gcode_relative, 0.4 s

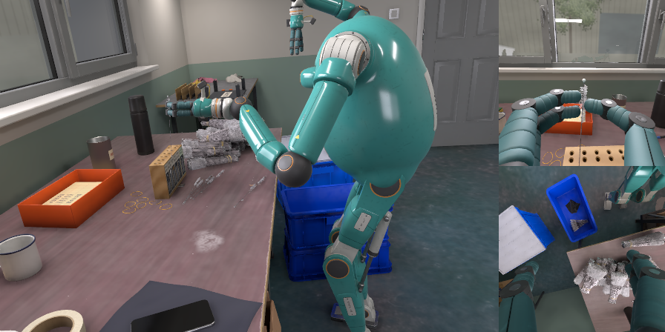R 298 -451 1141, 0 0 -100, 0 100 0, 126, tips 0 -75 146, 12 74 147, -12 74 147. L 558 283 1049, 98 19 8, 19 -98 -4, 4, tips 0 12 129, 12 -9 131, -12 -9 131. Base. Camera -89 1319 1273, 33 -88 -35, -94 -32 -8

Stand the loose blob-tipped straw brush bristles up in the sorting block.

T2 G91 G1 X8.9 Y3.1 Z-0.7 A-2.0 B-1.7 C1.9 S0.0
